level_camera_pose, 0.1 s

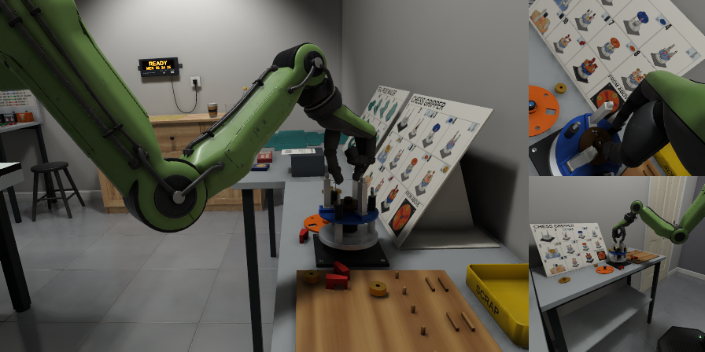R 145 197 665, 0 100 -1, 92 0 38, 11, tips 15 28 124, 15 65 125, 7 43 74, -10 40 66. Base. Camera 352, -1 27 96, 100 5 0
R536549416500600499592500538011t500500500i500500500m500500500r500500500 B500500500

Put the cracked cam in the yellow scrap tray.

R536553416500600499592500539003t501508499i501492498m500500498r500500498
